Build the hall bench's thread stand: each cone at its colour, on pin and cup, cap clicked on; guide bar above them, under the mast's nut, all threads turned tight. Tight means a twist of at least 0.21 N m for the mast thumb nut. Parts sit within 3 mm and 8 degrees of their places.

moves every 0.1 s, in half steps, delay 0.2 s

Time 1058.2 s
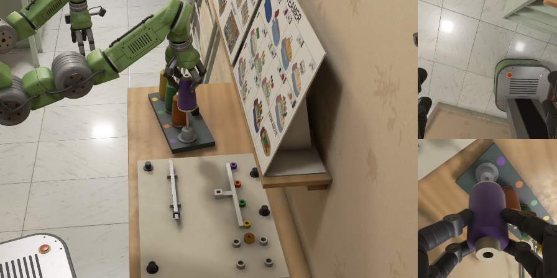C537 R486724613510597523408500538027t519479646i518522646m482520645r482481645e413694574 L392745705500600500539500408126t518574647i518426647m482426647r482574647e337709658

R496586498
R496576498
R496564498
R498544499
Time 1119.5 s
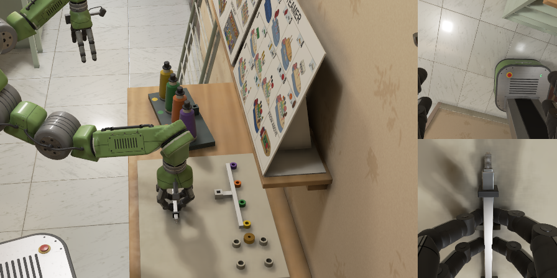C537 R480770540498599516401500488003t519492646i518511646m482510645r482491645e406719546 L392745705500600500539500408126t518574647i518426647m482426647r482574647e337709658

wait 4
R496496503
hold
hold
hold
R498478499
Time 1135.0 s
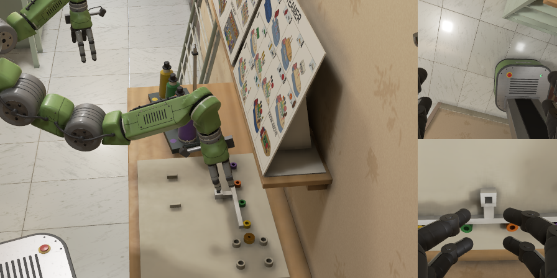C537 R513758551524597502488500599035t519475647i518525646m482526646r482475646e423717552 L392745705500600500539500408126t518574647i518426647m482426647r482574647e337709658

R497496501
hold
hold
R498516499502500501500
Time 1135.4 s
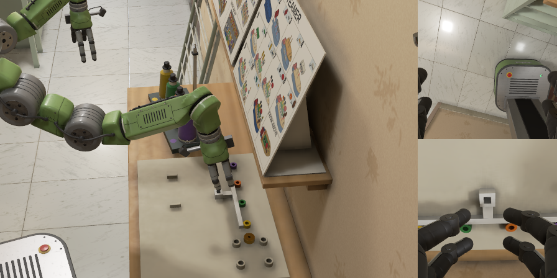C537 R513758551524597502488500599035t519475647i518525646m482526646r482475646e423717552 L392745705500600500539500408126t518574647i518426647m482426647r482574647e337709658

R500534500
R499546502
R499546502
R497538501
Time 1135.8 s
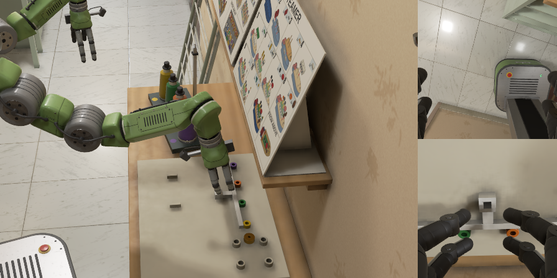C537 R513764551524597503488500599035t519475647i518525646m482526646r482475646e422718552 L392745705500600500539500408126t518574647i518426647m482426647r482574647e337709658

R496528500
R496514500
hold
hold
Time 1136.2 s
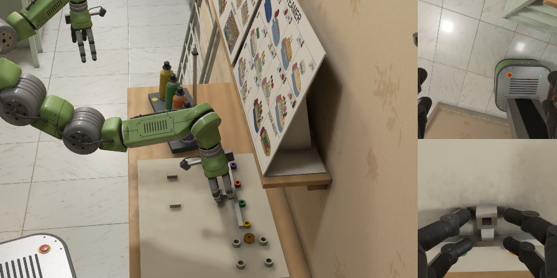C537 R513770551524597503488500599035t519475647i518525646m482526646r482475646e421720552 L392745705500600500539500408126t518574647i518426647m482426647r482574647e337709658

Rt500503500i500498501m500498501r500502501
Rt500509500i500492501m500492501r500507501
Rt500512500i500488500m500489500r500511500
Rt500504499i500494499m500495499r500505499
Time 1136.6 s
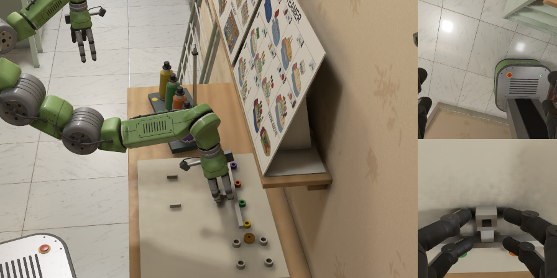C537 R513770551524597503488500599029t519478647i518523647m482524647r482477647e421720552 L392745705500600500539500408126t518574647i518426647m482426647r482574647e337709658

Rt500517493i500474489m500475489r500525489
Rt500528484i500459476m500462477r500538477
Rt500530483i500458474m500463476r500537476
Rt500524488i500467482m500480488r500519489
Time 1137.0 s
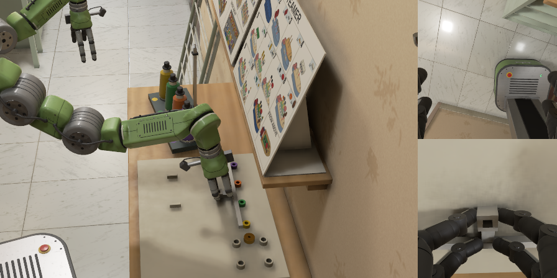C537 R513770551524597503488500599016t519485646i518516646m482506642r482495641e421720552 L392745705500600500539500408126t518574647i518426647m482426647r482574647e337709658

Rt500517493i500476489m500488495r500511496
Rt500513495i500482493m500494498r500505499
hold
R497496501t500513495
R497482501
R497466501
R487454498t500512495i500484494m500495498r500504498
